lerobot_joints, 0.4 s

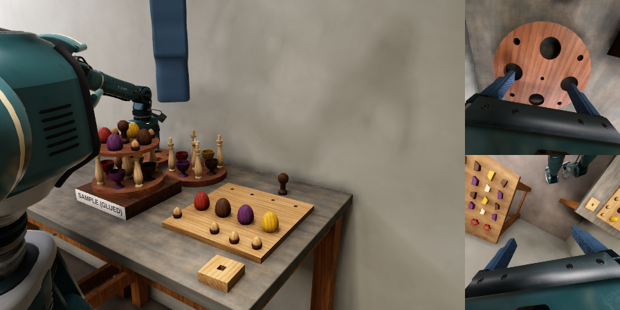R joints 6 134 27 111 -37 98 -146, 297 -291 456, 0 0 -100, 0 100 0, 110. L joints 103 104 -127 54 -79 69 -94, 155 764 49, -1 0 -100, -69 -72 1, 106. Torso joints 462. Base. Camera 303 -603 492, 12 94 -33, 99 -13 -1
{"right_j1.pos": 5.6, "right_j2.pos": 133.7, "right_j3.pos": 27.0, "right_j4.pos": 111.4, "right_j5.pos": -37.1, "right_j6.pos": 97.7, "right_j7.pos": -145.8, "right_grip.pos": 100, "left_j1.pos": 103.2, "left_j2.pos": 104.1, "left_j3.pos": -126.7, "left_j4.pos": 54.5, "left_j5.pos": -78.8, "left_j6.pos": 69.1, "left_j7.pos": -94.2, "left_grip.pos": 96, "t1.pos": 461.6, "forward.pos": 0.0, "left.pos": 0.0, "turn_left.pos": 0.0}

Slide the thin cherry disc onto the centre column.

{"right_j1.pos": 5.6, "right_j2.pos": 133.6, "right_j3.pos": 27.0, "right_j4.pos": 111.4, "right_j5.pos": -37.1, "right_j6.pos": 97.7, "right_j7.pos": -145.8, "right_grip.pos": 100, "left_j1.pos": 105.3, "left_j2.pos": 100.7, "left_j3.pos": -137.7, "left_j4.pos": 51.1, "left_j5.pos": -70.8, "left_j6.pos": 63.5, "left_j7.pos": -96.5, "left_grip.pos": 96, "t1.pos": 461.6, "forward.pos": 0.0, "left.pos": 0.0, "turn_left.pos": 0.0}
